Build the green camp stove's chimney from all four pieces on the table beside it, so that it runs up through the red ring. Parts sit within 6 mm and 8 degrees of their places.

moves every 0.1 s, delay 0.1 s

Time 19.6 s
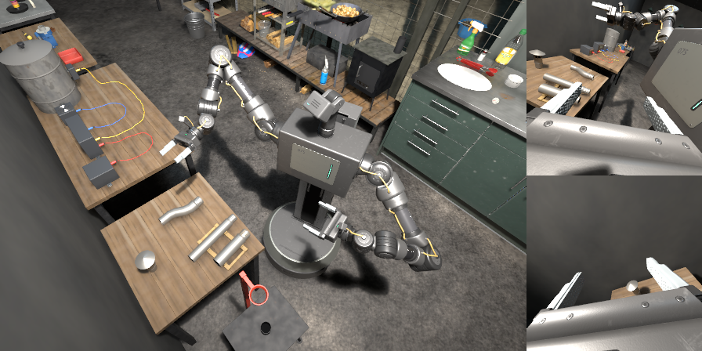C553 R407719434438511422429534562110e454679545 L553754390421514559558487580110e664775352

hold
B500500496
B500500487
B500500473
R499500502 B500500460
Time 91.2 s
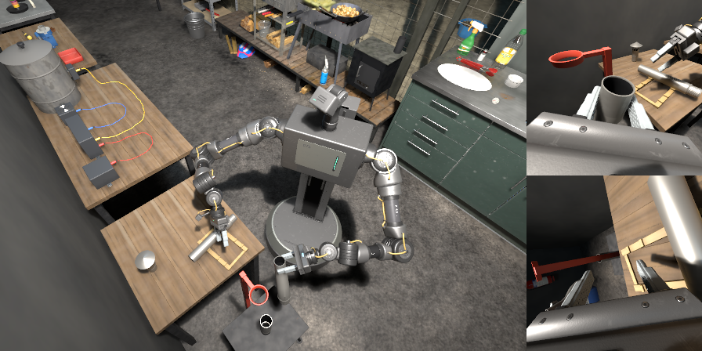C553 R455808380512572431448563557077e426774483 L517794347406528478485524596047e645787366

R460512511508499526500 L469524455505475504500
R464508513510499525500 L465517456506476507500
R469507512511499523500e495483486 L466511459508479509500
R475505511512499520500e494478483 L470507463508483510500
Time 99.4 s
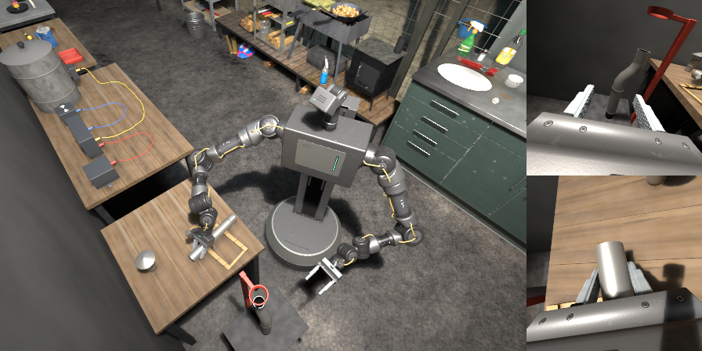C553 R424831377469581451423509563047e426769472 L558822337424521438437500577070e673803393

R500472500
R501474500
R501480500
R500488500
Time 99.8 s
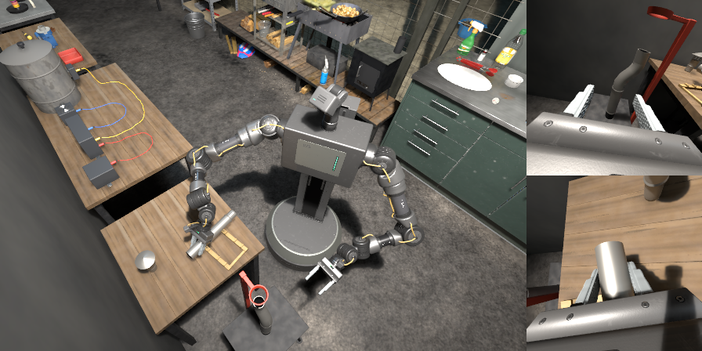C553 R424820377469581450423509563047e425764470 L558822337424521438437500577070e673803393

R500494500
R500498500501500500500
hold
hold
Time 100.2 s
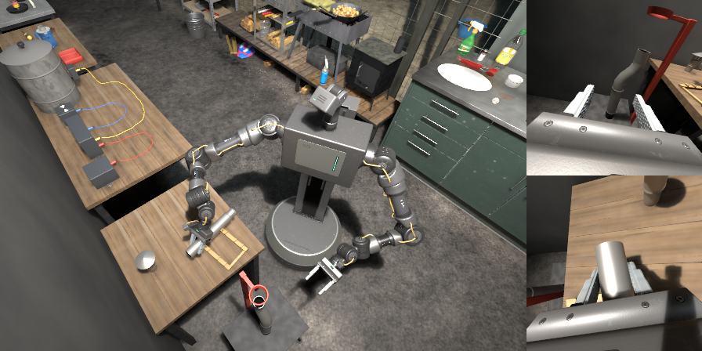C553 R424818377469581451423509563047e425764469 L558822337424521438437500577070e673803393

hold
hold
hold
L501501501
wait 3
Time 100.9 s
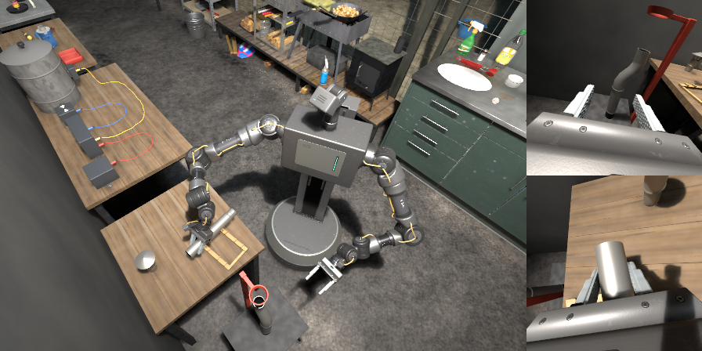C553 R424818377469581451423509563047e425764469 L558822337424521438437500577070e673803394

R504494498499498500500
R509487494497495501500
R517478487494490503500
R525470482492486505500
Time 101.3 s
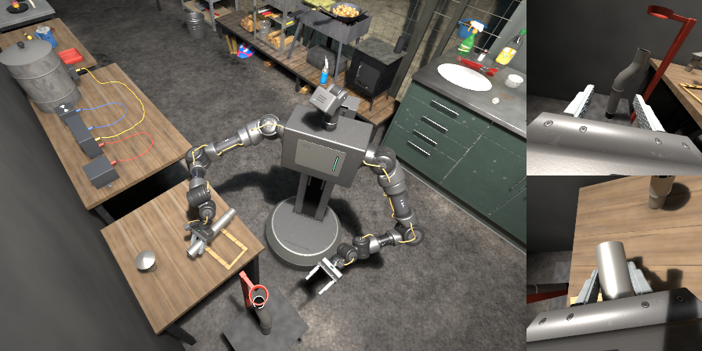C553 R427815375470579447420510559047e425763470 L558822337424521438437500577070e673803394

R533462477489483505500
R539456474487482505500
R542454474485483505500
R542453474484484504500
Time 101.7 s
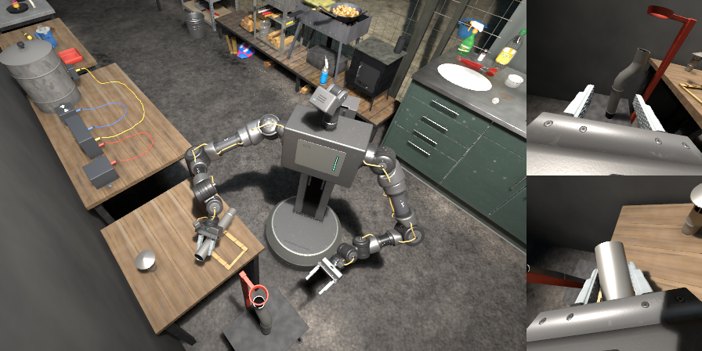C553 R441799366479566428408511537047e424762470 L558822337424521438437500577070e673803394

R541451475484486503500
R540451476484489503500
R538450476483491503500
R538448476482492502500
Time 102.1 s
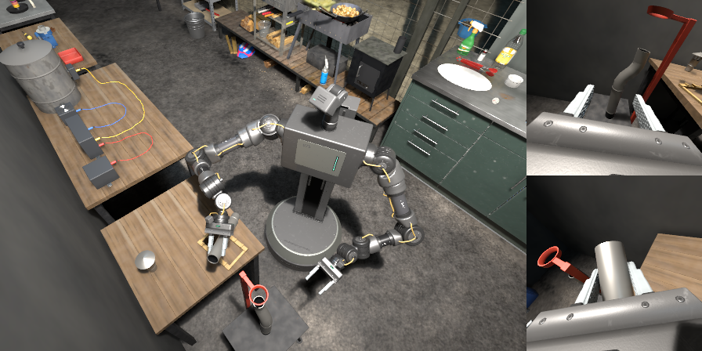C553 R458779355491547412402512516047e425762466 L558822337424521438437500577070e673803394

R536448476481493502500e509507483
R534448476481495502500e512510479
R534447475480496502500e516515476
R532448476480498502500e520517473
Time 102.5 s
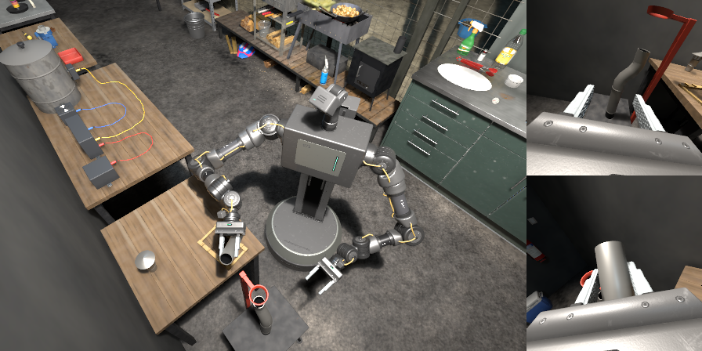C553 R473756345499521402401511504047e430765458 L558822337424521438437500577070e673803394

R530449475480499503500
R529451475480500503500
R527452474479502503500
R526453472478503503500
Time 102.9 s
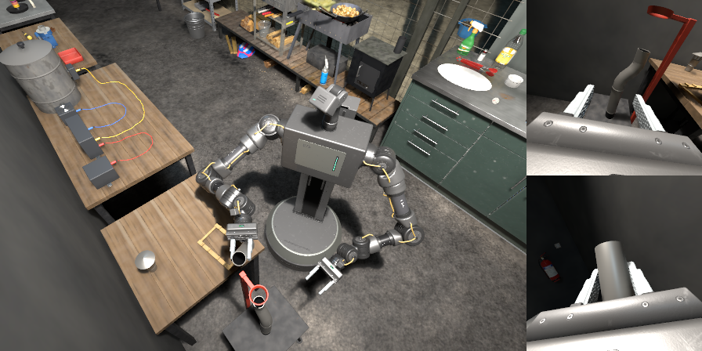C553 R487733333499488401400507500047e443774441 L558822337425521438437500577070e673803394

R525454470476504504500
R524457469476505504500
R520468472478506504500
R516477476480505504500
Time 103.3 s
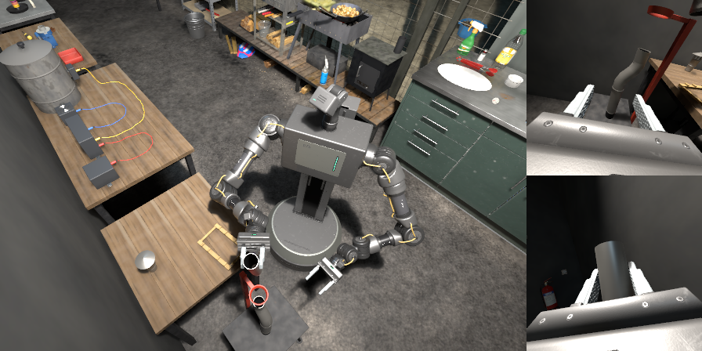C553 R496717322496459409400503504047e457776428 L558822337425521438437500577070e673803394

R510488484486503503500
R506496491492502502500
R502500497496501501500
hold
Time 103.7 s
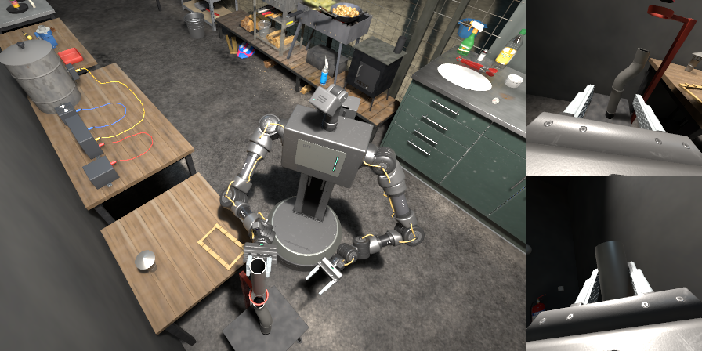C553 R500713315493444418400500508047e470776420 L558822337424521438437500577070e673803394

hold
hold
R500501500
R499504500
R499509500500500501500
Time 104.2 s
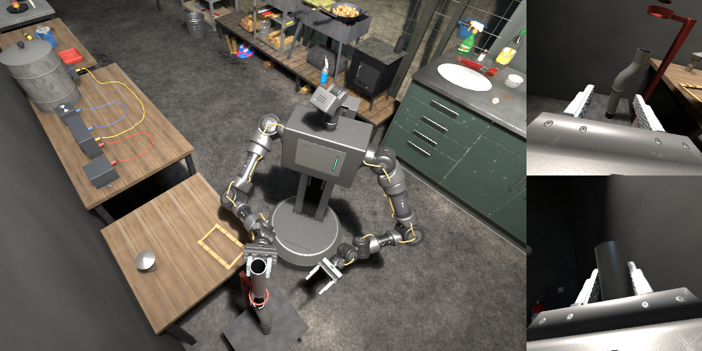C553 R500713315493443418400500508047e470776420 L558822337424521438437500577070e673803394

R498514500
R498520500
R499525500
R500529500
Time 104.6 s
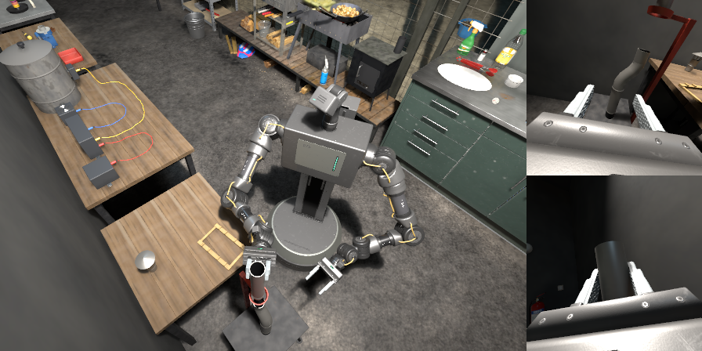C553 R499720315494443418400499508047e470779421 L558822337424521438437500577070e673803394

R500530500
R500532500
R500531500
R500527500
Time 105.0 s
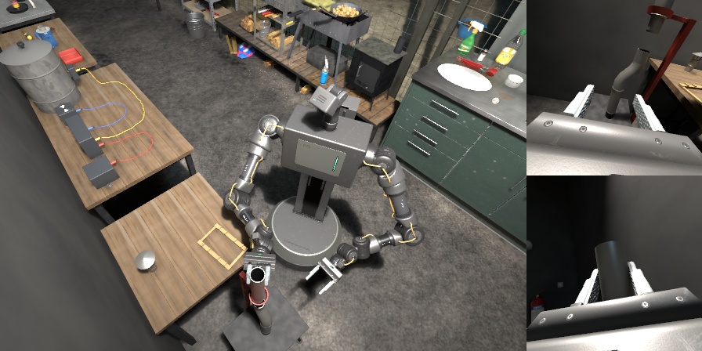C553 R499734315494443418400499508047e472785424 L558822337424521438437500577070e673803394

R501523500
R500516501
R500511501
hold
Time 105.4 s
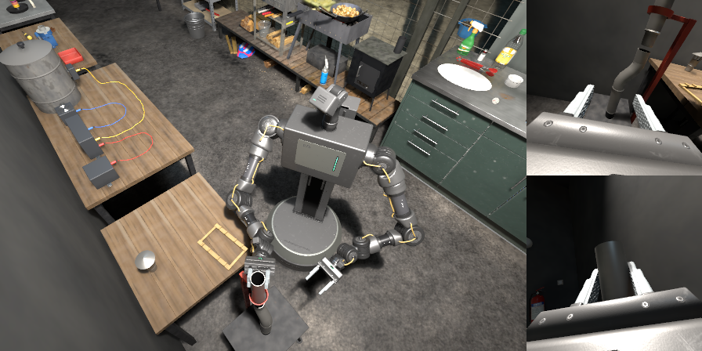C553 R499742315494443418400499508047e475790427 L558822337424521438437500577070e673803394

hold
hold
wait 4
R501500500
R502502500
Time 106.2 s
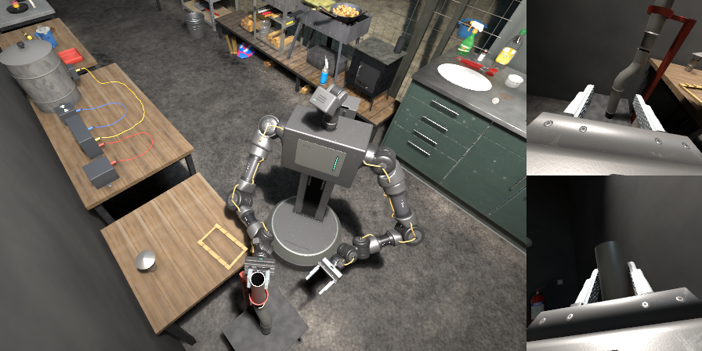C553 R499743315494443418400499508047e475790427 L558822337424521438437500577070e673803394

R503504499
R502505500
R500505500
R499506500
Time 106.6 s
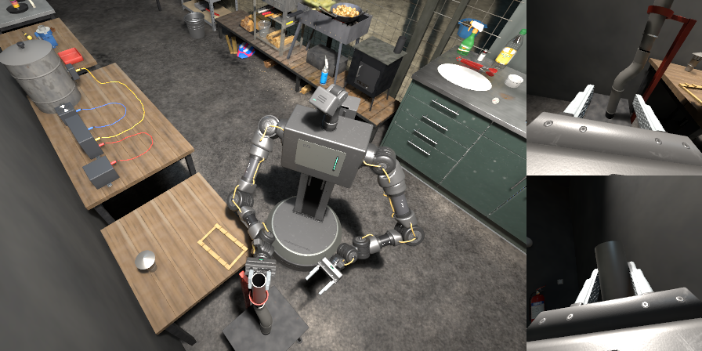C553 R500745315494443418400499508047e476791427 L558822337424521438437500577070e673803394

R500506500
R501506501
R500505501
R500505500
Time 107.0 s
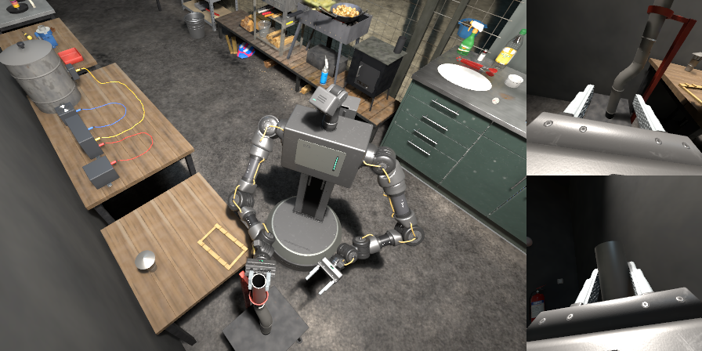C553 R500748315494443418400499508047e477792427 L558822337424521438437500577070e673803394

R499505500
R500505500
R500505500
R500505500
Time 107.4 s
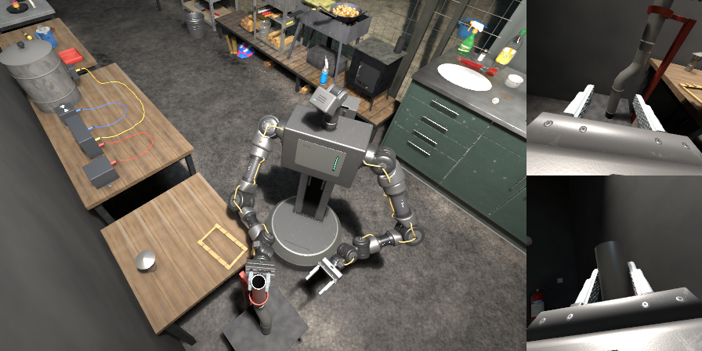C553 R500750315494443418400499508047e477793428 L558822337424521438437500577070e673803394

R500505501
R500505501
R500506500
R501506500
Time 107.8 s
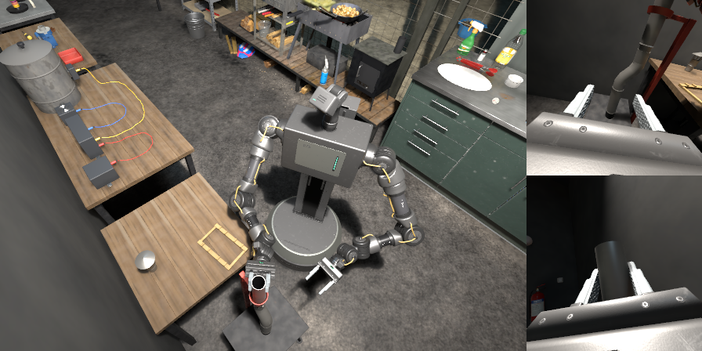C553 R500752315494443418400499508047e478794428 L558822337424521438437500577070e673803394

R501505500
R500505500
R500505500
R500505500
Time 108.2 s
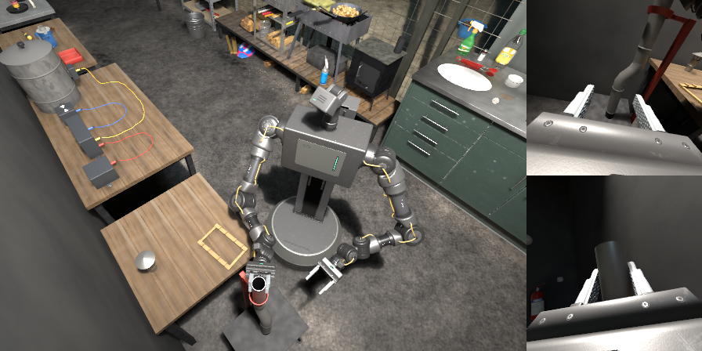C553 R500755315494443418400499508047e479794429 L558822337424521438437500577070e673803394

hold
R500501501
hold
hold
R500502500500500500523
